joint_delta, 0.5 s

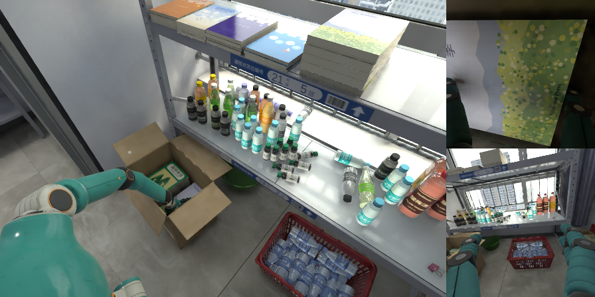R joints -12 15 56 138 120 -51 32, 331 -387 768, 91 41 -7, 40 -91 -8, 126, tips 0 -75 146, 12 74 147, -12 74 147. L joints 67 50 -97 45 86 -15 36, 444 442 205, 16 6 -98, -97 -20 -17, 126, tips 0 72 146, 12 -102 130, -12 -103 128. Torso joints 228. Base. Camera 355 -261 1477, 33 58 -74, 86 -51 -2

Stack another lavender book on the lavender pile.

R500500499500499500500500 L515491476477497527519500t500501500i500497497m500500500 B500500500
